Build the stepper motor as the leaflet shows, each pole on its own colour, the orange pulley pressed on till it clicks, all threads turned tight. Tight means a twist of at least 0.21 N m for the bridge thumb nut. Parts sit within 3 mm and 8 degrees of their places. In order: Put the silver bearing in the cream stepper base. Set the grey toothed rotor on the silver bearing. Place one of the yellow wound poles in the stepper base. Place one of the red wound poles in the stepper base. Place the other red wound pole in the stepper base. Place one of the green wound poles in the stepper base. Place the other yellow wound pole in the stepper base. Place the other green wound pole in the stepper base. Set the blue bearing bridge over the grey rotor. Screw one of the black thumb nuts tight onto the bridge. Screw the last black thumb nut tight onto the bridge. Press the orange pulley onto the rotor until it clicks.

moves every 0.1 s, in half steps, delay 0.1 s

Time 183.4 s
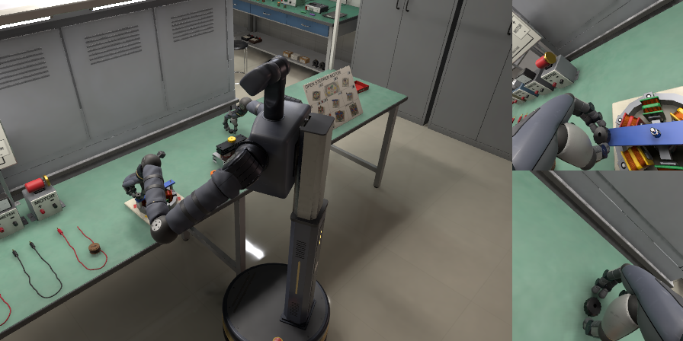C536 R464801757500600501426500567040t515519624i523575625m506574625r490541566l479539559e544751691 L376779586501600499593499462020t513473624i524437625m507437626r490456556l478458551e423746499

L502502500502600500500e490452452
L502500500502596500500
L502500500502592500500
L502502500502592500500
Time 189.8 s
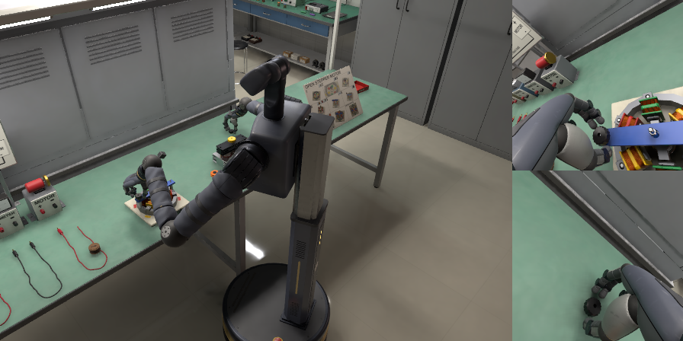C536 R464801757500600501426500567040t515519624i523575625m506574625r490541566l479539559e544751691 L376780586500600500594500467035t516478624i524429625m506428625r490460566l479461559e429757506

L470492488512500532500
L472492498510500532500
L472496514506500520500t501493499
L476500526t502492499
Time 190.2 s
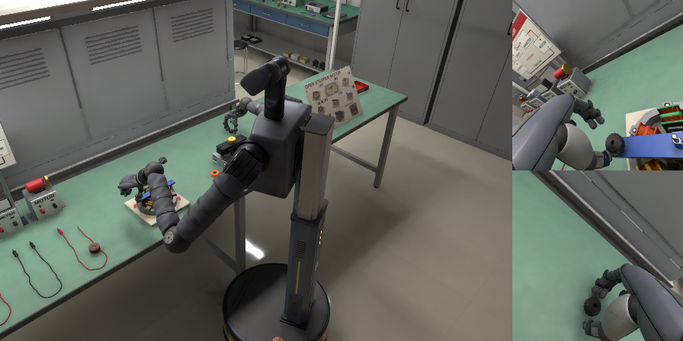C536 R464801757500600501426500567040t515519624i523575625m506574625r490541566l479539559e544751691 L369778584477597508591524468039t512483625i524429625m506428625r490460566l479461559e433758501

L490500536t504491499
L508500540502500500500t506493500
L526500532t507498500
L536502514t507503501
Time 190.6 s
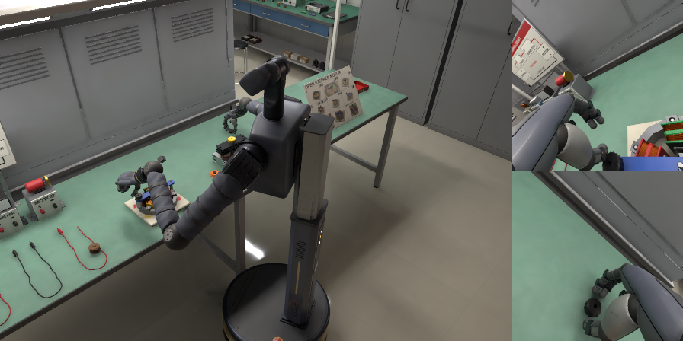C536 R464801757500600501426500567040t515519624i523575625m506574625r490541566l479539559e544751691 L367777590476597509591526468028t512471623i524429625m506428625r490460566l479461559e432759506

L536502498t504505501
L530504484t501508502
L518502474t499508501
L506502470t496508501
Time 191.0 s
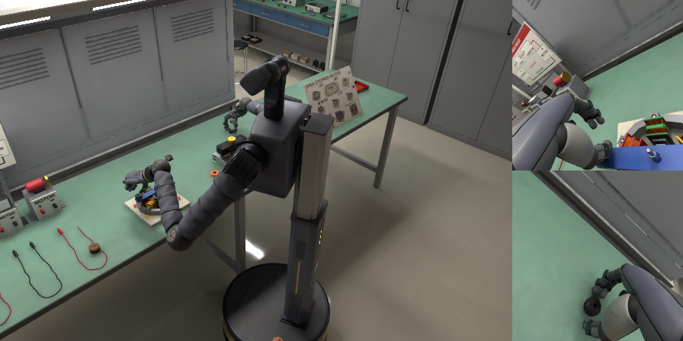C536 R464802757500600501426500567040t515519624i523575625m506574625r490541566l479539559e544751691 L374778590476597509591526468029t521473624i524429625m506428625r490460566l479461559e435761504

L492502468t494507501
L478500472t492504501e494486476
L468500482t491500500
L462500496t492496499
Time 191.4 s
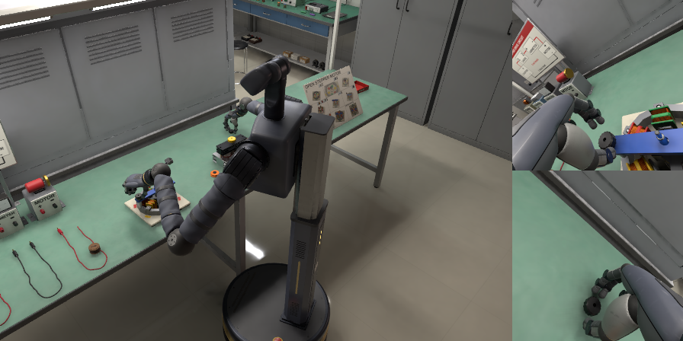C536 R464801757500600501426500567040t515519624i523575625m506574625r490541566l479539559e544751691 L373778584476597509591526468041t518485625i524429625m506428625r490460566l479461559e435759499

L464500512t496493499
L472500526t499491499
L490498534t503491499
L506498540500500498500t506492499
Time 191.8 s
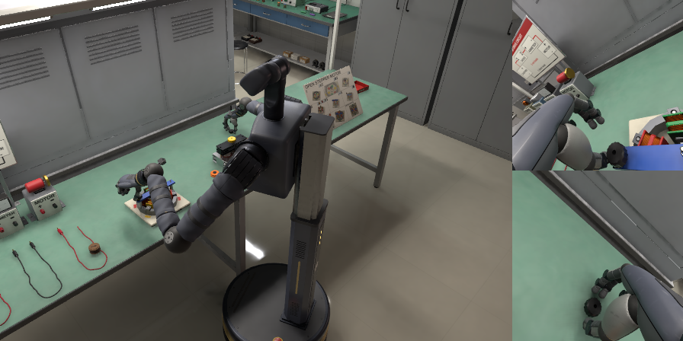C536 R464801757500600501426500567040t515519624i523575625m506574625r490541566l479539559e544751691 L366778587476597508591525468037t506481624i524429625m506428625r490460566l479461559e432759504

L524500542500500496500t510496500
R502500502498502500500 L536504536498500494500t510501501
R502500500 L544506510494500486500t508505502
R500498498500500500500 L538504480492500478500t502504501
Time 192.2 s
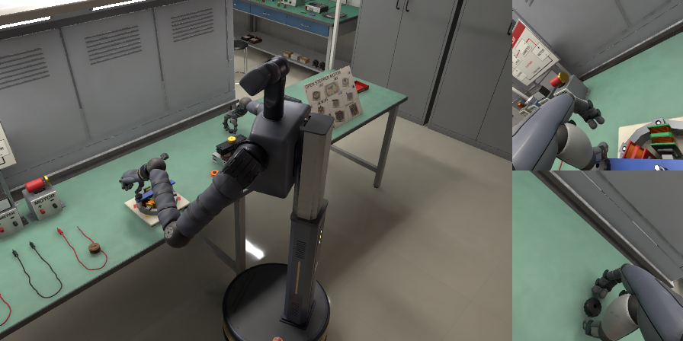C536 R464802757500600500427500568040t515519624i523575625m506574625r490541566l479539559e544751691 L372778594480598507592521467029t516473623i524429625m506428625r490460566l479461559e432760510

L520506462492500472500t499504501
L504510458490500472500t498503500
L498506474494500482500
hold
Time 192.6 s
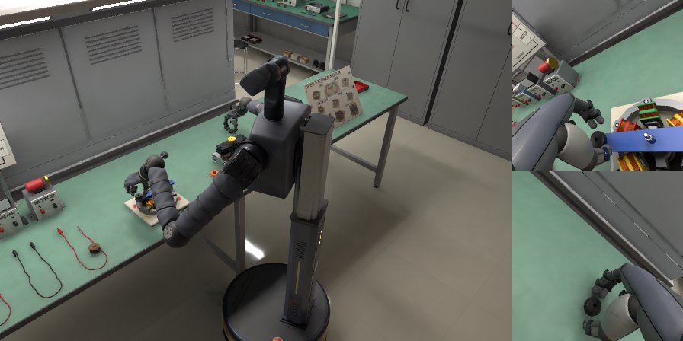C536 R464801757500600500426500568040t515519624i523575625m506574625r490541566l479539559e544751691 L376780586499600500594501467034t516478624i524429625m506428625r490460566l479461559e430758507

hold
hold
L500500498
hold
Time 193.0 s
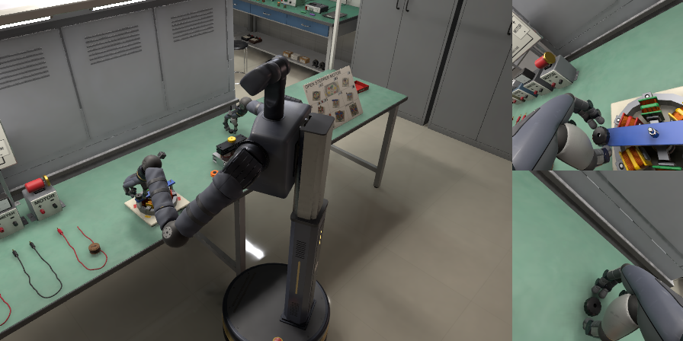C536 R464801757500600500426500568040t515519624i523575625m506574625r490541566l479539559e544751691 L376780586500600500594500467034t516478624i524429625m506428625r490460566l479461559e430758507

Lt499496500i500505500m500505500
L500498500500502500500
L500500500500504500500t500496500i500505500m500505500
L500500500500506500500t500497500i500505500m500505500
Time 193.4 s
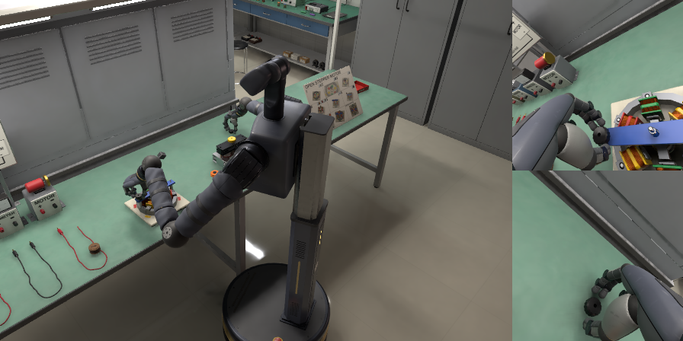C536 R464801757500600500426500568040t515519624i523575625m506574625r490541566l479539559e544751691 L376780586500600500594500465026t515474624i524434625m506433625r490460566l479461559e430758507

L500500500500526500500t500497500i500505500m500505500
L500500500500564500500i499502499m500501499
L502502498500590500500t501490498i499504499m500504498r500500498l500500499
L502500498500598500500t501482495i499508497m500507496r500500497l500500497
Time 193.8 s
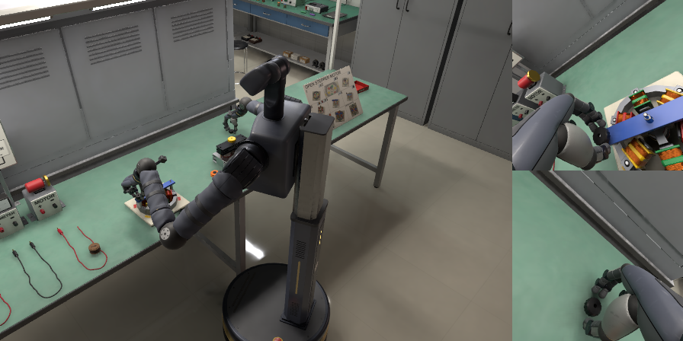C536 R464801757500600500426500568040t515519624i523575625m506574625r490541566l479539559e544751691 L376780586500600500578500437024t515474624i524435626m506435625r490460566l479461559e429755503

L500500498500598500500t501482494i499510497m500509496l501500497
L500500500502598500500t500482494i498512496m500511496r500500497
L500500500502598500500i498511497r500500497l501499498
L500498500500600500500l500500498
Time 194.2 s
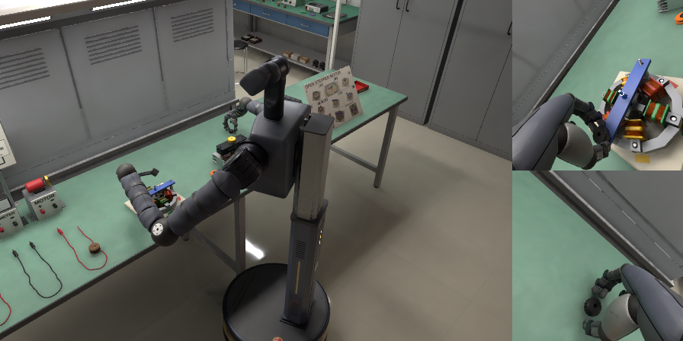C536 R464801757500600500426500568040t515519624i523575625m506574625r490541566l479539559e544751691 L376780586500600500506500400021t517472624i524436625m506436625r491460561l479460556e422746501

L500498500500600500500t498485496i498509498m500508498r500500497l500500498
L500500500500600500500t496487497m500507498l500500498
L500500500500600500500t494485495m500507497r499499497l500499498
L500500500500600500500t493483495i499511497m500508497l500499498
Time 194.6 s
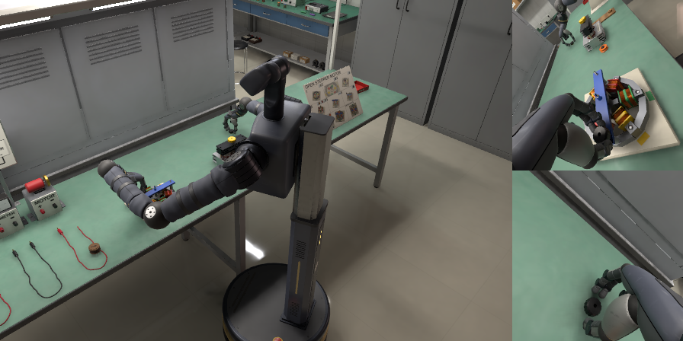C536 R464801757500600500426500568040t515519624i523575625m506574625r490541566l479539559e544751691 L376780586500600500443500418020t521471624i523436626m506437625r491460559l479460553e416741512

L500500500500578500500t492482494
L500498500500538500500t490483494r500499499l500499499
Lt488483494
Lt487483494r500498499
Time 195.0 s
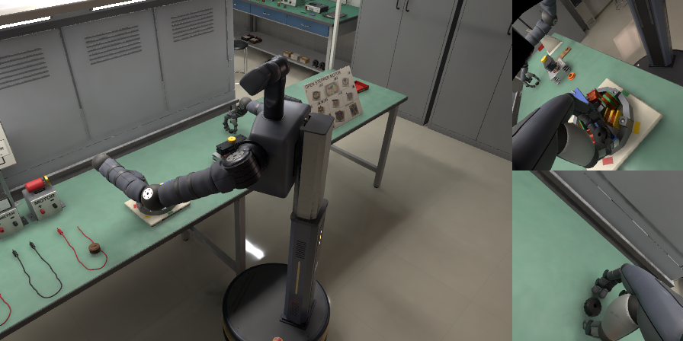C536 R464801757500600500426500568040t515519624i523575625m506574625r490541566l479539559e544751691 L376780586501600500414501450019t523471624i523436626m506438625r490459557l478458551e412733527

Lt486483494
Lt493491498i500506499m500504499r500499500
L500500498500500502500t501500500i500501500m500501500r500501500
L500500498500498500500t500501500i500499500m500499500
L498500498500496500500t499503500i499497500m500497500r500501500
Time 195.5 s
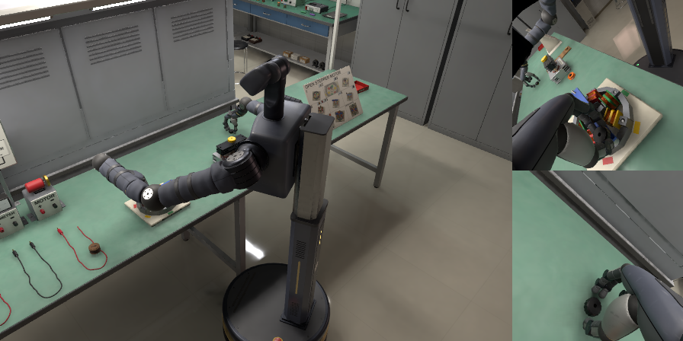C536 R464801757500600500426500568040t515519624i523575625m506574625r490541566l479539559e544751691 L376780586500600500414500449020t524472624i524435626m505437625r490458556l478458551e412734526

L498500498500472500500t499504500i500496500m500496500
L500502498500432500500t497506500i500494499m500493499r500501502l500501501
L502502498500404500500t495503500i500496499m501494500l500500503
L502500498500394500500t494502500r500501506l500501503
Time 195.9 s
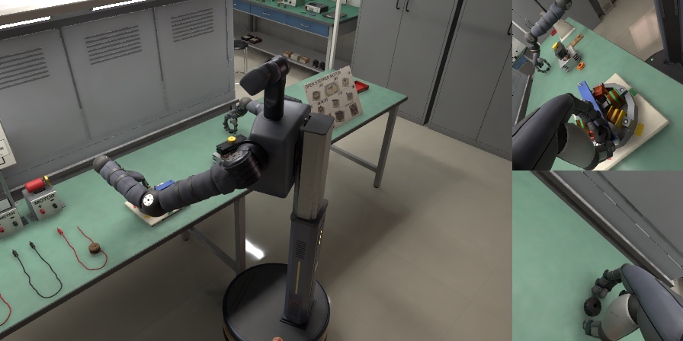C536 R464802757500600500426500568040t515519624i523575625m506574625r490541566l479539559e544751691 L376780586500600500437500422032t522477624i524429626m505431625r490459557l478459552e416740514

L502498500500392500500t495500500r500501504l501503504
L502498502502394500500l501502504e536524424
L502500502502398500500t498500500i500501500r500500502l501501503e538530450
L502502500502398498500r500500502e540544480
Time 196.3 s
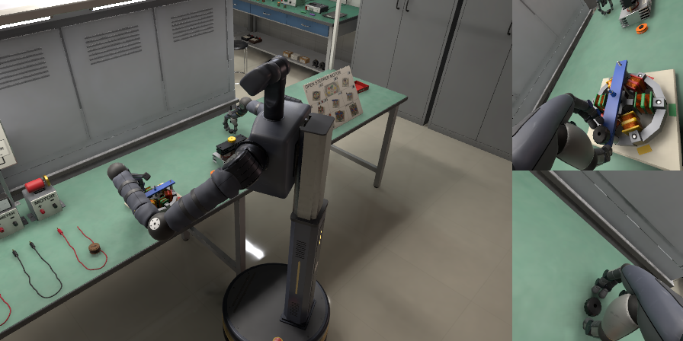C536 R464801757500600500426500568040t515519624i523575625m506574625r490541566l479539559e544751691 L376780586500600499512499401034t516477624i523428625m506428625r490460562l479461557e424747499

L500500500500396500500r500500502l500500502
L500500500500394500500r500500502
L500500502500394500500
L500502502500392500500r500500502
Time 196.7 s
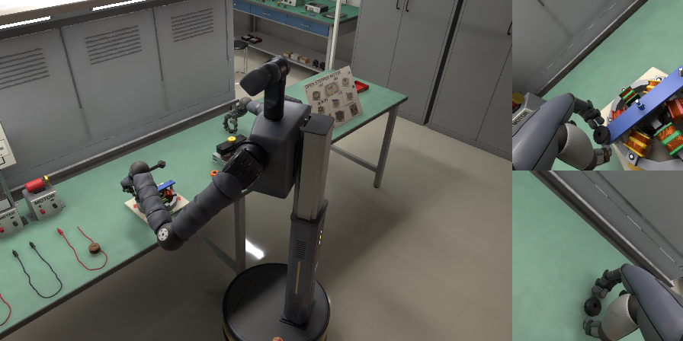C536 R464801757500600500426500568040t515519624i523575625m506574625r490541566l479539559e544751691 L376780586500600500579500438034t516478624i523429625m506428625r490460565l479461559e430756503

L500502502498392498500
L502500502498392498500
L502500502498408500500
L502502500498450500500
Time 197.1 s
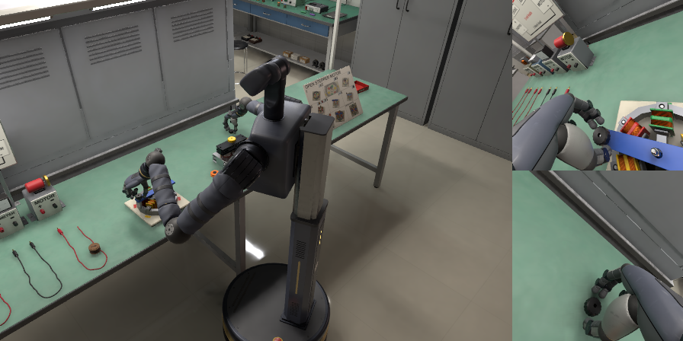C536 R464801757500600500426500568040t515519624i523575625m506574625r490541566l479539559e544751691 L376780586500600502599500513034t516477624i523429625m506428625r490460566l479461559e432762522

L502502498496484498500
hold
L500500500
L500500502500502500500t499496500i500504500m500505500
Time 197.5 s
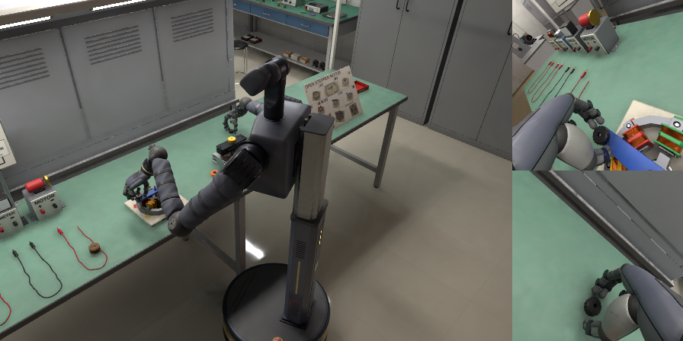C536 R464801757500600500426500568040t515519624i523575625m506574625r490541566l479539559e544751691 L376780586500600500596500527034t516477624i523429625m506428625r490460566l479461559e432762524

L500500502500504500500
L500500500500504500500t500496500i500504500m500505500
L500500498500504500500t500496500i500504500m500505500
L500500498500504500500t500501500i500504500m500505500
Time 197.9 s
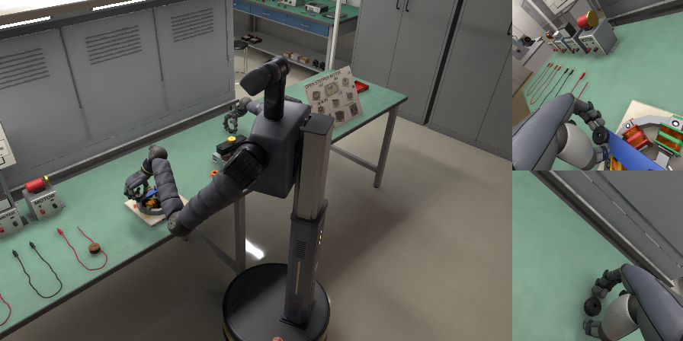C536 R464801757500600500426500568040t515519624i523575625m506574625r490541566l479539559e544751691 L376780586500600500597500525025t515474624i523434625m506433626r490460566l479461559e432762523

L500500500500504500500i500505500m500500499
L502502500500522500500t501489498i500504499m500505498r500499499
L502502500500560498500t502474492i499509497m499511495r500500497l500499498
L502500498500592498500t503471489i498513495m499515494l501500497
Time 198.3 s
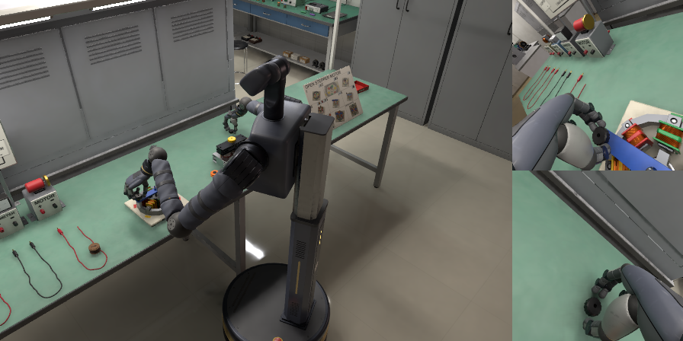C536 R464802757500600500426500568040t515519624i523575625m506574625r490541566l479539559e544751691 L376780586500600500599500511021t516472624i524436625m506435625r490460566l479461559e431761517

L500500498502604500500t500473490r500500497l501499497
L500500500502606500500t496471489i498516494m500514494r500500497l501499498
L502498502502608500500t491469487i498519493m500513494r500500497l500500498
L504498502502606500500t487469486i498520492r500500497l500500498
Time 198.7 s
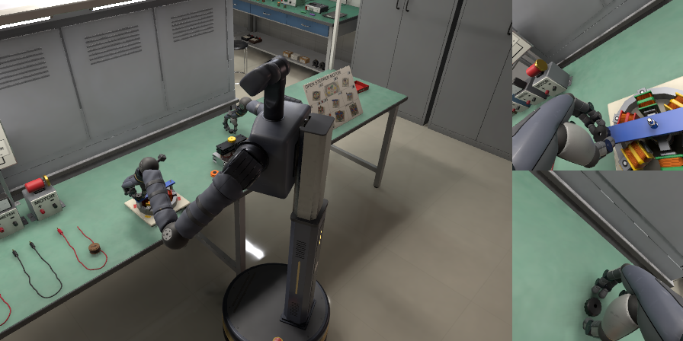C536 R464801757500600500426500568040t515519624i523575625m506574625r490541566l479539559e544751691 L376781585501600499579499439016t528469623i523434625m505440624r490460562l479460556e429755501

L502498502502604500500t484471487r500500497l500500498
L504498504502600500500t481472487m502510495r500499497l500499498
L506496506502586500500t481473487i497522492m502507496l500499498
L508496506502574500500t479473487i497523491l500499498
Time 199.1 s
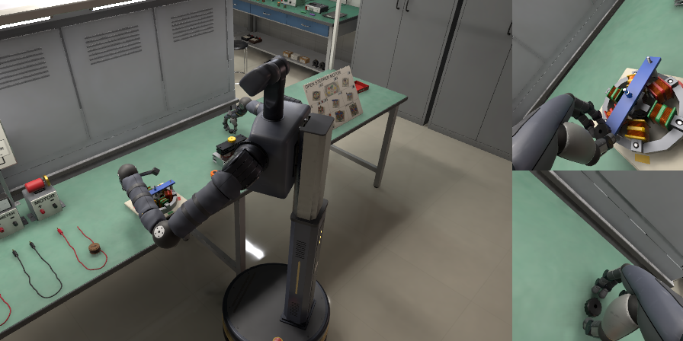C536 R464801757500600500426500568040t515519624i523575625m506574625r490541566l479539559e544751691 L375781585500600500525500403012t530466622i524433625m504444623r491460559l479460553e425748499

L510496506500570500500m501505497r499499499
L512496504500562498500
L512496504500538498500
Lt478472487r500499499l500499499
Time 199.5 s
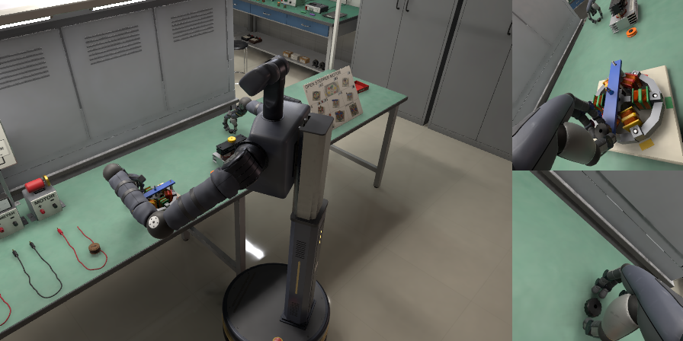C536 R464802757501600500426500568040t515519624i523575625m506574625r490541566l479539559e544751691 L375781586500600501475501403011t531466622i524433625m504446622r490459557l478459551e419744507

R504498500
hold
Lt488481493i498516496m501501499
Lt496496499i500504499
Lt499501500i500499500m500499500
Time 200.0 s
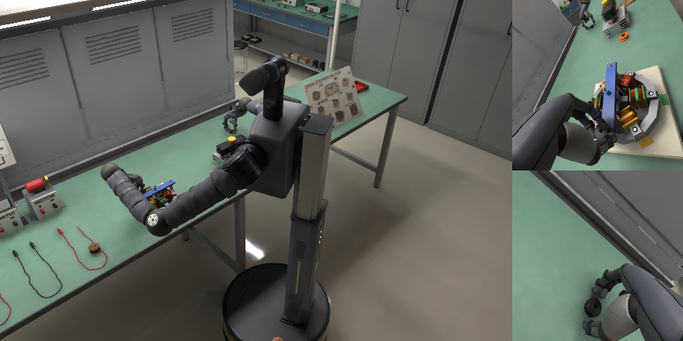C536 R464802757501600500426500568040t515519624i523575625m506574625r490541566l479539559e544751691 L374781586500600501473501404011t533466622i524432626m505446623r490458556l478458551e419744507

L514494500t498503500i500498500m500497500
Lt497504500i500497499m500495500
Lt496506501i500495500m500491501r500501501l500501501
Lt491510502i500494500m501484502r500501504l501503503
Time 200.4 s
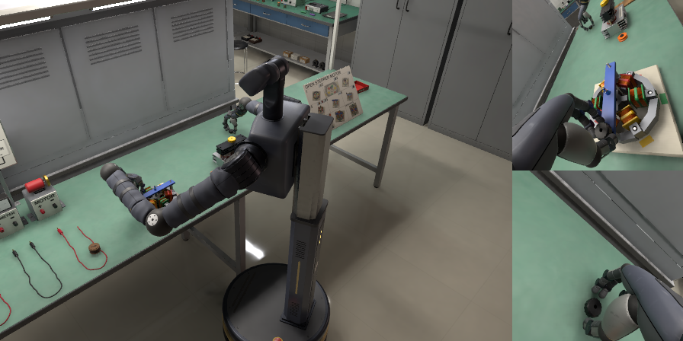C536 R463802757501600500426500568040t515519624i523575625m506574625r490541566l479539559e544751691 L374781585500600501472501404019t531470622i524428625m504444622r490458556l478458551e419744507

Lt488507502i500496500m502481502l501502505
Lt489504502i500501500m502479503r500501507l500501503
Lt492501501i500504500m502492501l500499504
Lm501502501r500500504l500500503
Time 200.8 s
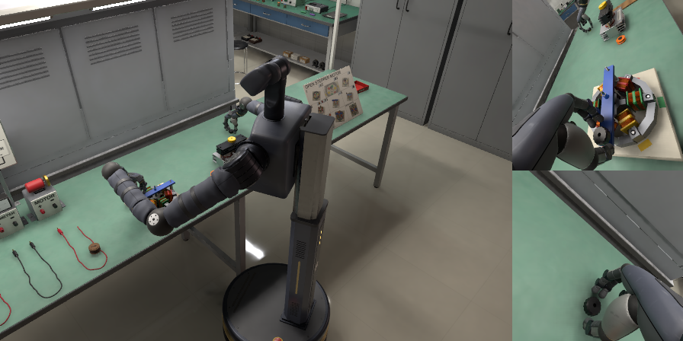C536 R464801757500600500426500568040t515519624i523575625m506574625r490541566l479539559e544751691 L376780586500600501471501404038t518478625i524426625m506423625r490460564l478460556e419744507

Lt497500500m500505500r500500502
Lm500504500l500500502
Lr500500501l500500501
hold
